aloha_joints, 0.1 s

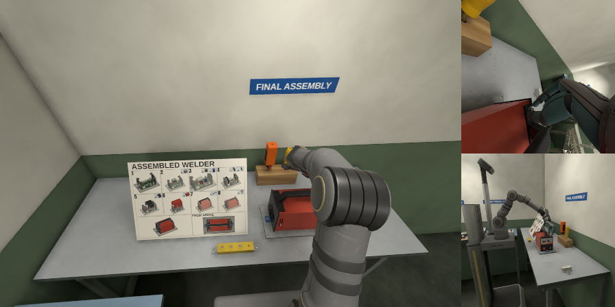R joints 16 25 4 101 -59 54 77, 475 -219 150, -27 -23 -94, 50 -86 6, 5, tips 12 27 105, 13 53 106, 5 37 61. Torso joints 582. Base. Camera 25 153 715, 77 -5 -64, -7 -100 0
[0.286, 0.433, 0.077, 1.762, -1.022, 0.937, 1.349, 0.06, 0.012, 0.027, 0.105, 0.013, 0.053, 0.106, 0.005, 0.037, 0.061, 0.582, 0.000, 0.000, 0.000]

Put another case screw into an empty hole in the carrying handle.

[0.286, 0.433, 0.077, 1.762, -1.022, 0.937, 1.349, 0.11, 0.013, 0.025, 0.105, 0.012, 0.054, 0.106, 0.005, 0.037, 0.062, 0.582, 0.000, 0.000, 0.000]
